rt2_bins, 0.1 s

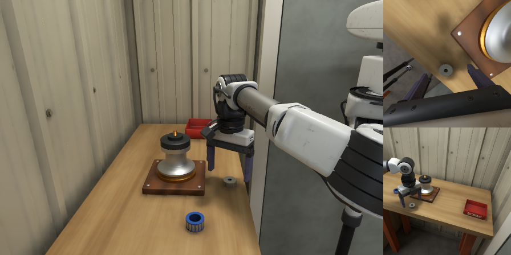R 565 -59 892, 0 0 -100, 82 -58 0, 94. Camera 679 551 1249, -3 -93 -35, -100 3 -1

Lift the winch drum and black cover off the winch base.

0 140 125 141 128 128 100 24
